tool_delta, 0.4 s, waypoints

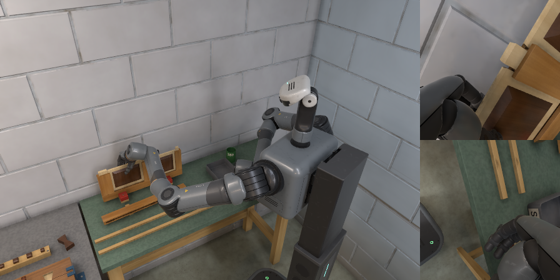R 194 1093 1074, 64 76 -4, -62 56 55, 50, tips 17 13 123, 27 80 125, 6 80 125, -16 80 121. L -411 1021 1194, -35 93 -9, 37 5 -93, 6, tips 17 -31 123, 24 -54 124, 6 -52 125, -13 -51 120. Base. Camera 1180, 0 58 82, 100 0 0

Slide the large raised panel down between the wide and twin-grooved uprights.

R500500500500500500501t500500500i500501500m500500500r500500500 L504502510500500500494t502462481i498518491m500516490r500503498 B500500500
